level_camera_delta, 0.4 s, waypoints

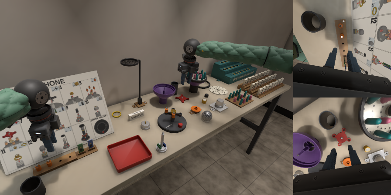R 250 463 918, 0 100 0, 93 0 37, 33. L -318 476 424, 1 100 0, -23 0 97, 29. Camera 587, 2 54 84, 100 -4 0

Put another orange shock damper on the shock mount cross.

R500500500501499500500 L475542485500500501500
